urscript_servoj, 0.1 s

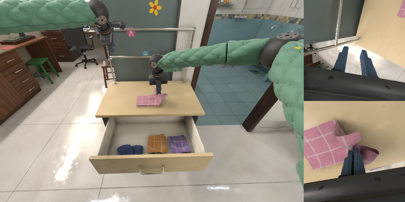R joints 101 25 -111 92 -83 78 -117, 828 -46 880, 0 -10 -100, 2 -100 10, 2. L joints 117 46 -105 103 77 -71 -28, 886 226 1150, 59 2 -81, -81 -2 -59, 28. Torso joints 592. Base. Head 0 39. Camera 150 2 1362, 77 0 -64, 0 -100 0
servoj([1.7712, 0.4375, -1.9387, 1.6011, -1.4453, 1.3695, -2.0388]) # right
rq_move(250) # right
servoj([2.0345, 0.8049, -1.8343, 1.8017, 1.3437, -1.2426, -0.4964]) # left
rq_move(190) # left
set_torso([0.592])
set_base([0.000, 0.000, 0.0000])
set_head([0.0016, 0.6803])

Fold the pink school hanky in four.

servoj([1.7994, 0.3904, -1.9625, 1.5849, -1.4368, 1.4059, -2.0227]) # right
rq_move(247) # right
set_base([0.000, 0.000, 0.0001])
